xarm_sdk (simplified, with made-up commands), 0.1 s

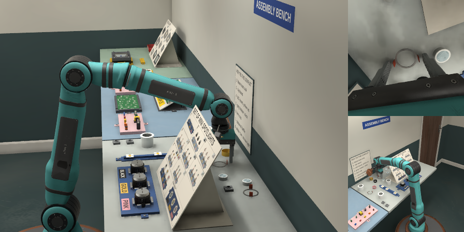R 690 -138 21, 0 0 -100, -98 20 0, 76. Base. Camera 118 -1952 858, 20 92 -33, 98 -21 -1
arm.set_servo_cartesian([690.2, -138.4, 20.6, -179.9, 0.1, -101.4])
arm.set_gripper_position(587)
base.move(0.0, 0.0, 0.0)

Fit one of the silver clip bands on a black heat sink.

arm.set_servo_cartesian([690.1, -138.8, 17.0, -179.9, 0.1, -101.4])
base.move(0.1, 0.2, 0.0)
